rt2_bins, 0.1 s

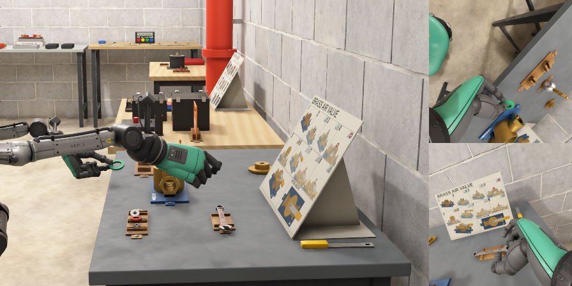R 547 -294 146, 40 69 -60, 86 -50 0, 22, tips 16 21 107, 17 72 107, 6 43 74, -10 40 66, -21 39 60. L 403 220 50, 97 -23 -8, 2 -22 98, 0, tips 15 -39 124, 18 -54 126, 6 -45 62, -10 -43 56, -22 -42 51. Base. Camera 190 -1790 534, 25 95 -20, 97 -25 0

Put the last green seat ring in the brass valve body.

0 128 128 128 128 128 128 197 128 128 128 128 128 128 128 128 128 128 128 128 128 128 128 130 127 131 142 130 125 255 128 128 128 128 128 128 128 128 128 128 128 128 128 128 128 128 128 128
